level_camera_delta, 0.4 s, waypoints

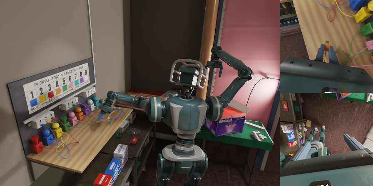R 598 413 1504, 0 100 0, 100 0 3, 110. L -304 702 1286, -43 80 -41, -69 1 73, 16. Base. Camera 827, 0 35 94, 100 0 0

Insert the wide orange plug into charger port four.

R500500500 L450481520501550500484
